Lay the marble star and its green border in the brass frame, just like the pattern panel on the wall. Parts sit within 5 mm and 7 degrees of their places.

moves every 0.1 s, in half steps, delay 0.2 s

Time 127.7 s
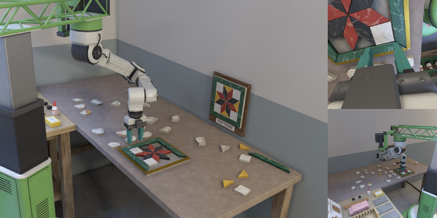C524 R478712632500600500415500447047e468650715

R487500604500510500500
R488500607500508500500
R488500607500508500500
R489498605500508500500
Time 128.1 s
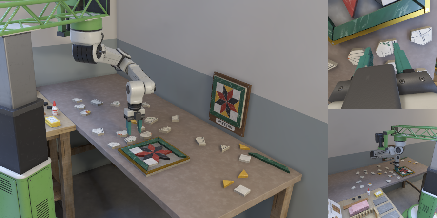C524 R475712655500600500412500453047e447637731

R489498605502508501500
R489500605502508501500
R489500605500510500500
R489502605500510500500
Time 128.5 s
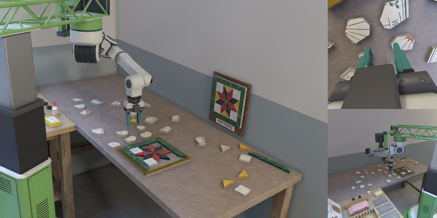C524 R473712677500600500409500458047e427621738

R489508605500508500500
R490514596500508500500
R490520584500508500500
R491524563500506500500e482496497
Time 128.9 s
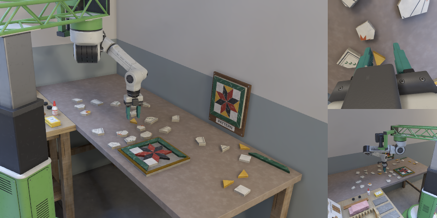C524 R470713702500600500406500465047e410609739

R495526541500504500500
R498518523
R499508508
hold
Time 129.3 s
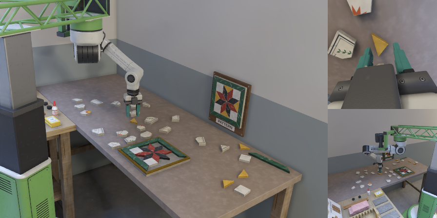C524 R469717714500600500405500469047e408609738

hold
hold
hold
R501498498
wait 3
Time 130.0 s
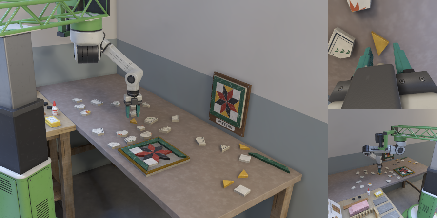C524 R469718715500600500405500469047e408609738

R501514496500498500500
R502528494500496500500
R501530496500496500500
R500520500
R502512501
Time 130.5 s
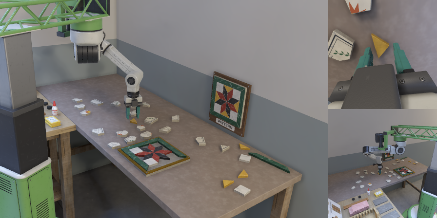C524 R469722714500600500406500467047e409613738

R504506501500500500460
R500502500500500500460
R496502499500500500460
hold
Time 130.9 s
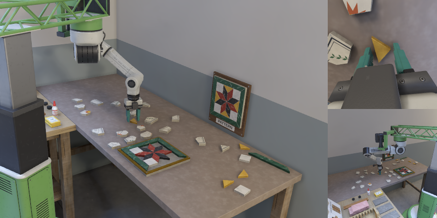C524 R470725714500600500406500467047e409615738

R498500499500500500460
R500498500500500500465
hold
hold
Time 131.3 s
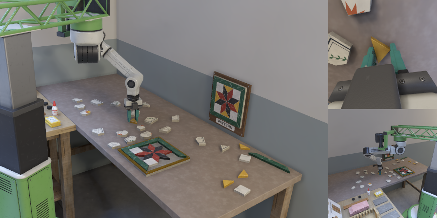C524 R469725714500600500406500466033e409615738

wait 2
R501480498
R501462496502496501500
R502454488500486500500
R506458479500474500500
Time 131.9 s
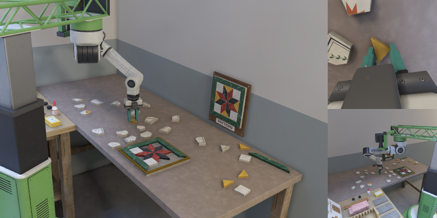C524 R469724714500600500406500466033e409614738

R509464465500468500500e506488502
R513472454500466500500e516496504
R515482448500464500500
R515488444500464500500
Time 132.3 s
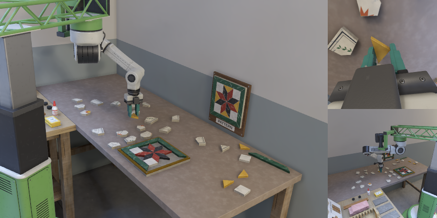C524 R470715710500600500412500452033e408610738

R515494444500464500500
R515496444500464500500
R515498442500464500500
R517498442500464500500
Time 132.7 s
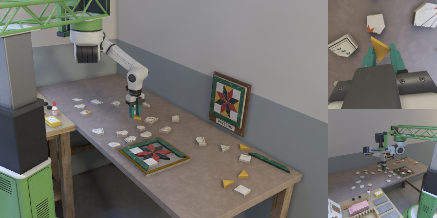C524 R473712698500600500428500430033e413614739

R515500444500464500500
R515500444500464500500
R515500444500464500500
R517498444500464500500e541546488
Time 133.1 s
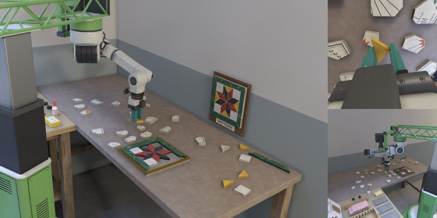C524 R477712686500600500449500414033e420623738

R515498444500464500500e542544486
R515500442500464500500e542548484
R515500442501464498500e542552479
R516500444501464498500e541552475
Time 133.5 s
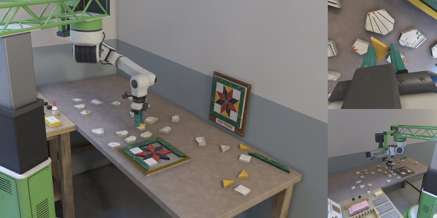C524 R480712674500600500474500403033e428633735

R515500444498464499500e538552472
R517500444500464500500e542552469
R515500444500464500500e543552465
R515502442500464500500
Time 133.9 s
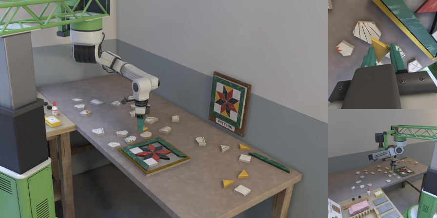C524 R484712661500600500504500400033e439647728

R515504444500464500500
R516506444500464500500
R515510444501464498500
R514512445501466498500e531544452
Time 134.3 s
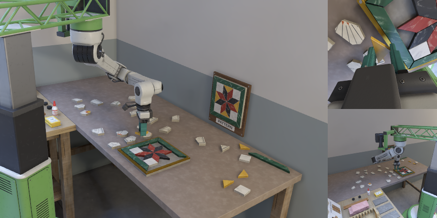C524 R487712649500600500530500405033e448658719

R513514454500468500500e535526464
R511516464500474500500e534508477
R508518473498480499500e523506485
R504514482498486499500e507510488
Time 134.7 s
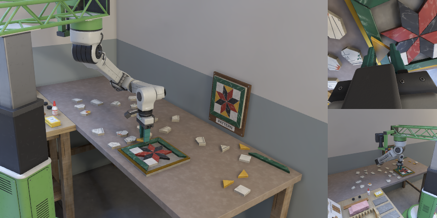C524 R490715639500600501551500414033e453664712

R501508492
hold
hold
hold
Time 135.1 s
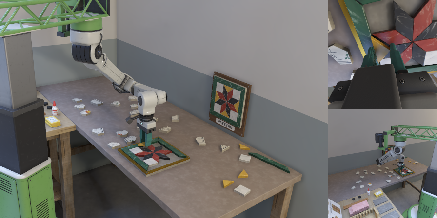C524 R491718635500600500560500420033e456666710

R502500501
R502502501
R502504501502498501500
R500506500
R500508500
